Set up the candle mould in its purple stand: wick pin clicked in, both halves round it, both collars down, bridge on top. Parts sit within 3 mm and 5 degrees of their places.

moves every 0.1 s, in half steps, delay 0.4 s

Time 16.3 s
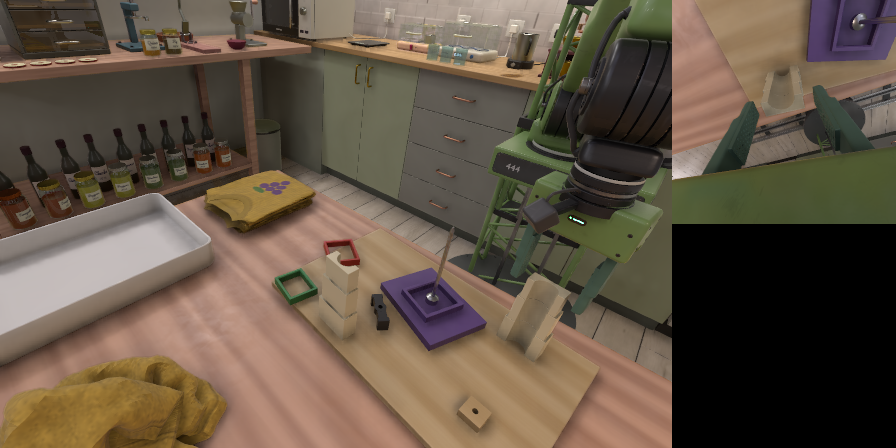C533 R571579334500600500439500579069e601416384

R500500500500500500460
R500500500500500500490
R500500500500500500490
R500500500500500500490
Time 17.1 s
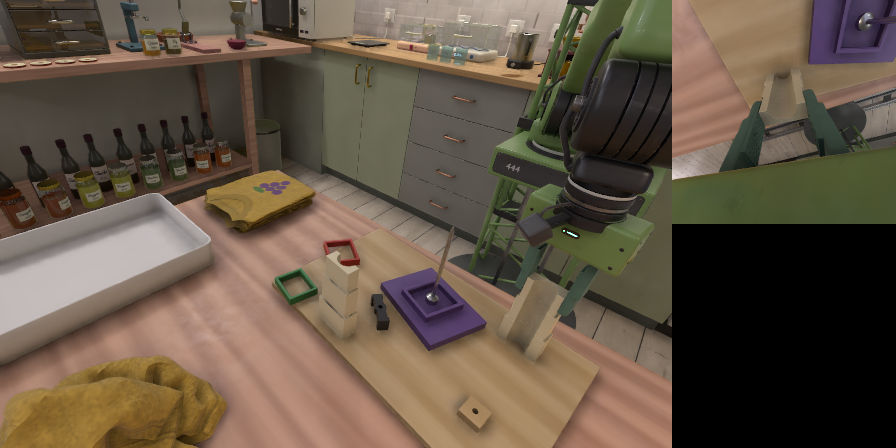C533 R571581334500600500439500579046e600417383

R479448539498450501500
R467450558500438500500
R457458571500434500500
R449470572500434500500
R442484565503436500500
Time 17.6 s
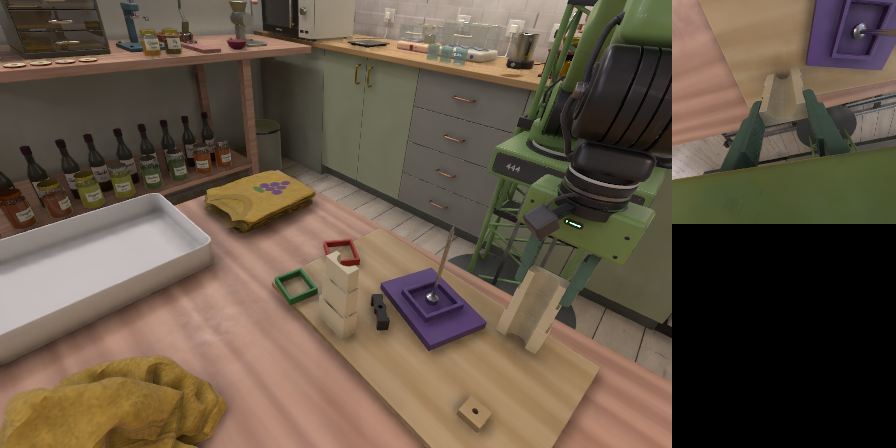C533 R570575337500600500426500567046e601412390

R437490559501438502500
R431504538500436500500
R424520516500434500500
R435530492501442502500
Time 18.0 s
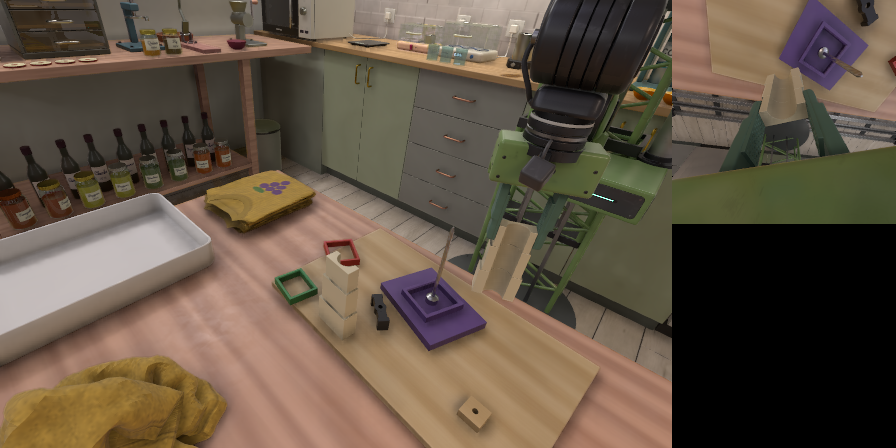C533 R560567352500600499403500523046e597406403

R461528479501456502500
R483518478501472502500
hold
R500498500
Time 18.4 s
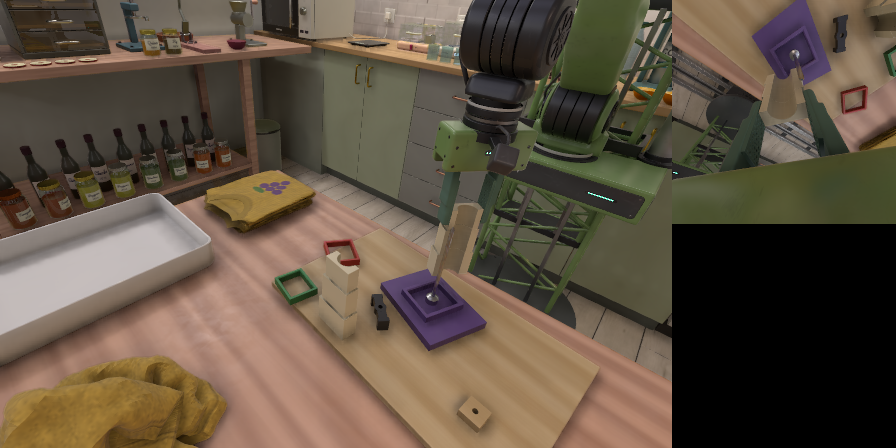C533 R544569359501600500403500475046e587410405

R500500500
hold
hold
R504502492
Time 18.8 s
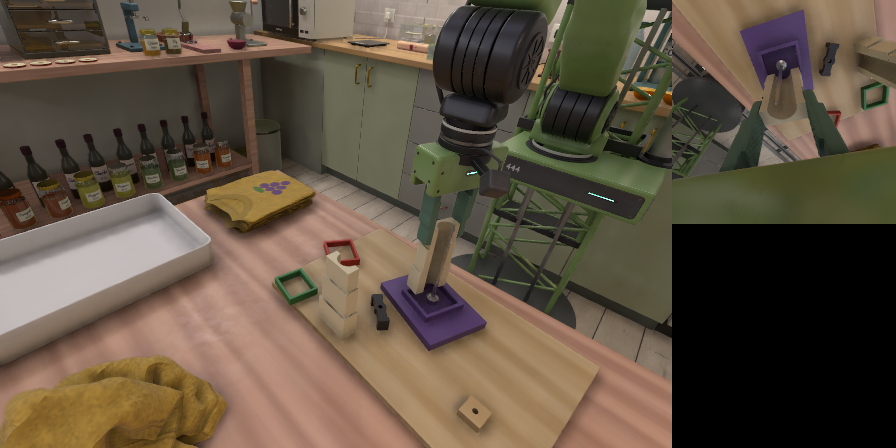C533 R540572356500600500409500459046e585413402

R507508487
R504510489
R500510497
R500512500
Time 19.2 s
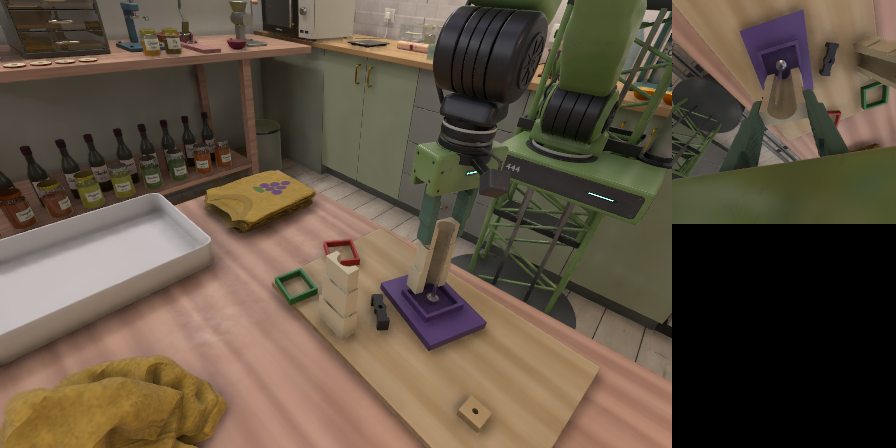C533 R540573356500600500409500459046e585413401

R500514500
R500512503
R500510503
hold
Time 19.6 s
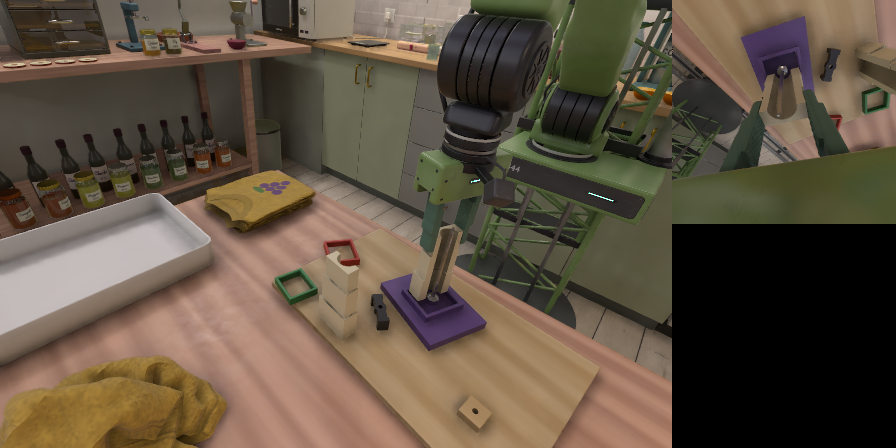C533 R541575354500600500409500459046e584415399

hold
R500502500500500500519
hold
hold
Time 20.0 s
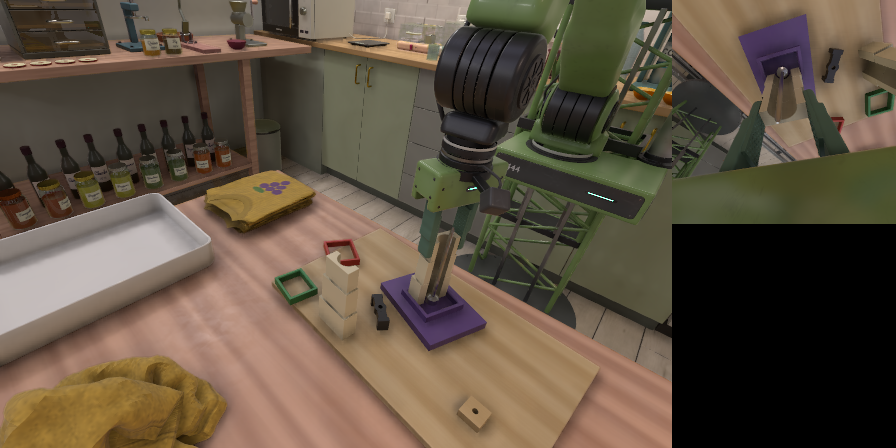C533 R541577354500600500409500459046e583416398

hold
hold
hold
R500478500500514500504
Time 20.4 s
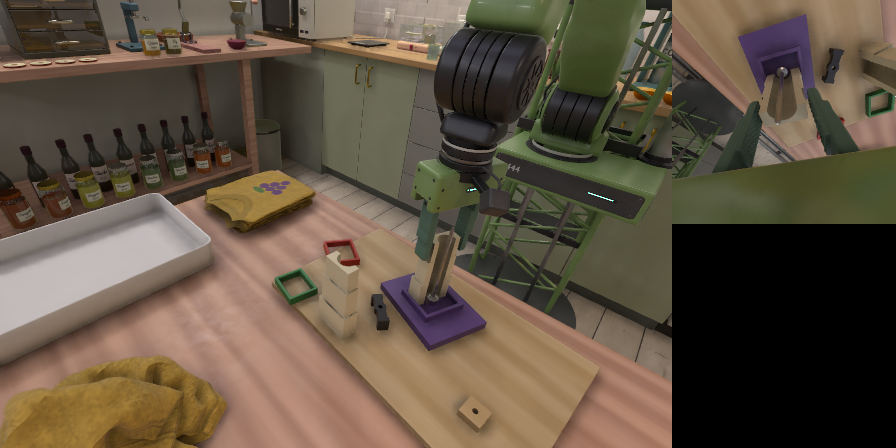C533 R541578354500600500409500459065e583416398

R499452498500534500500
R485430494500550500500
R468424484500560500500
R444438477500566500500
R426458469500568500500
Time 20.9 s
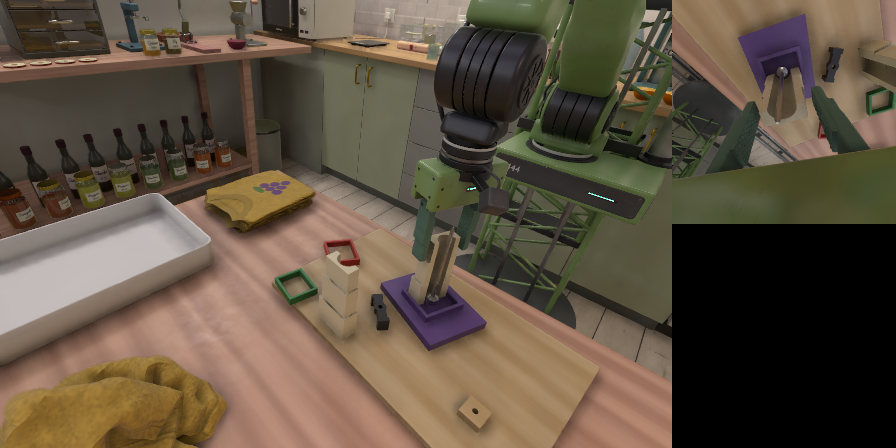C533 R541574354500600500406500466069e585413401

R411488470500566500500
R408510473498566501500
R409528474498568501500
R414536478500564500500
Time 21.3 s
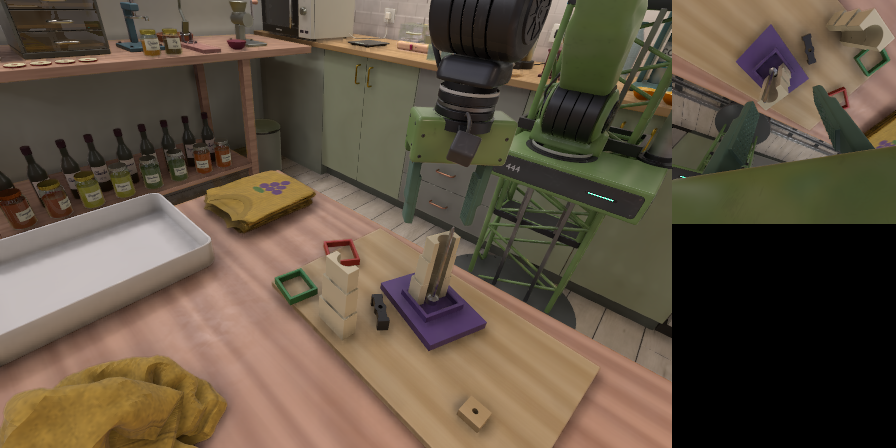C533 R532560350500600500401500513069e585411405

R435538482500552500500
R459536486498540501500
R481520495498522501500
hold
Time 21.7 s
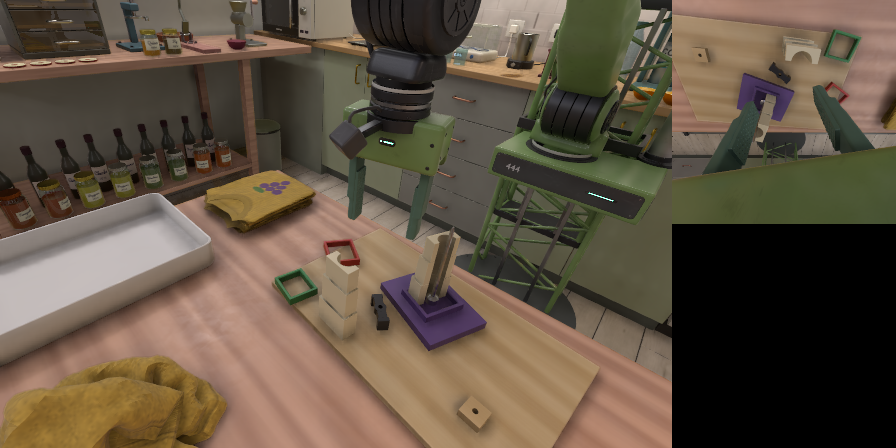C533 R512562344500600500420500560069e572421400

R500502500
hold
hold
hold
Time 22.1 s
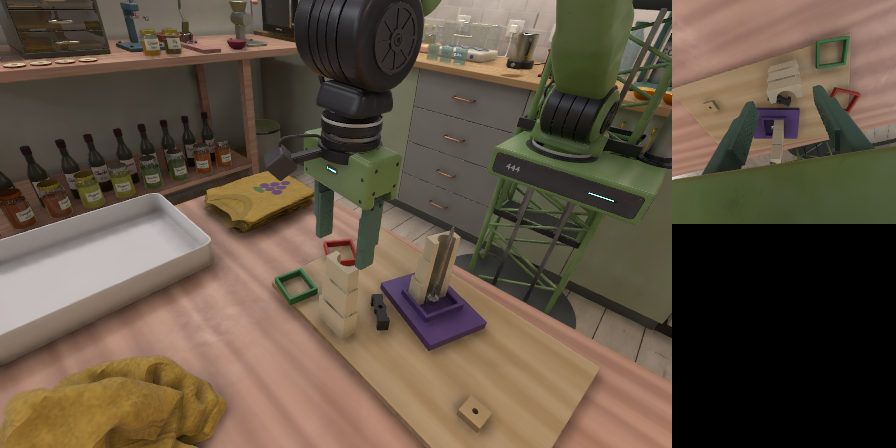C533 R504568342500600500438500578069e567426398

R502520499
R502540499
R500548500
R501542502
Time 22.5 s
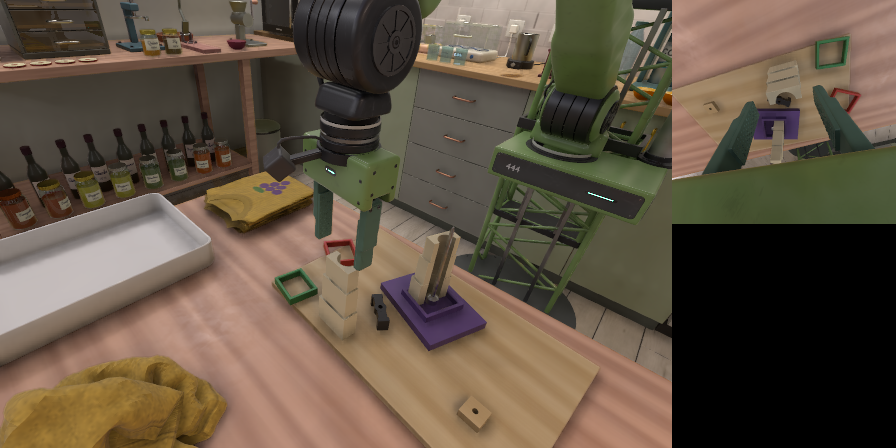C533 R504568342500600500437500578069e567426398

R500532500
R499520498500500500460
R500508500500500500460
R500504500500500500460
